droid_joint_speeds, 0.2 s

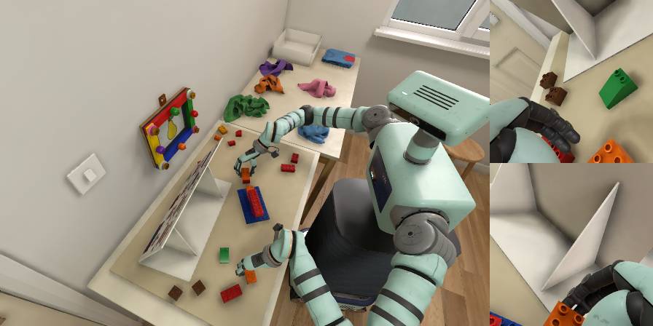R joints 64 44 -41 106 74 -84 82, 569 -59 110, -7 33 -94, 98 20 0, 26, tips 13 21 104, 18 59 105, 3 60 105. L joints 47 69 -41 125 70 -106 117, 505 282 60, 0 0 -100, -92 -39 0, 42, tips 13 -12 104, 18 -66 105, 3 -66 105. Torso joints 166. Base. Camera 539 528 868, 4 -65 -76, -99 -14 6

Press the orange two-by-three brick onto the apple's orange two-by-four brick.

[0.01, -0.10, -0.08, 0.10, 0.19, 0.12, -0.43, 0.86, 0.000, 0.000, 0.000, 0.000, 0.000, 0.000, 0.000, 0.000, 0.000, 0.00, 0.00, 0.00, 0.00, 0.00, 0.00, 0.00, 0.49, 0.000, 0.000, 0.000, 0.000, 0.000, 0.000, 0.000, 0.000, 0.000, 0.000, 0.000, 0.000, 0.00]
